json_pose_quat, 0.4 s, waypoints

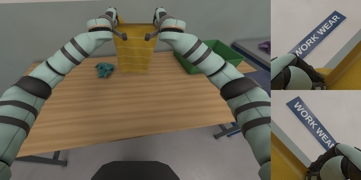R 725 -98 364, 78 6 -62, 62 4 79, 0, tips 13 31 106, 19 41 105, 7 42 106. L 728 94 364, 78 -5 -62, -62 4 -78, 0, tips 14 -31 105, 18 -42 105, 5 -41 105. Base. Head 0 42. Camera 155 0 543, 63 0 -77, 0 -100 0
{"right": {"position": [0.725, -0.098, 0.364], "rotation": [0.298, 0.614, 0.657, 0.320], "gripper": 0.000, "thumb": [0.013, 0.031, 0.106], "index": [0.019, 0.041, 0.105], "middle": [0.007, 0.042, 0.106]}, "left": {"position": [0.728, 0.094, 0.364], "rotation": [0.297, -0.614, 0.658, -0.318], "gripper": 0.000, "thumb": [0.014, -0.031, 0.105], "index": [0.018, -0.042, 0.105], "middle": [0.005, -0.041, 0.105]}, "base": [0.000, 0.000, 0.000], "head": [0.001, 0.735]}

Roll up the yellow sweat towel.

{"right": {"position": [0.733, -0.100, 0.378], "rotation": [0.311, 0.608, 0.651, 0.331], "thumb": [0.016, 0.060, 0.092], "index": [0.016, 0.023, 0.096], "middle": [0.004, 0.032, 0.100]}, "left": {"position": [0.736, 0.096, 0.377], "rotation": [0.307, -0.610, 0.652, -0.330], "thumb": [0.015, -0.056, 0.094], "index": [0.016, -0.025, 0.097], "middle": [0.004, -0.034, 0.101]}, "head": [0.000, 0.734]}
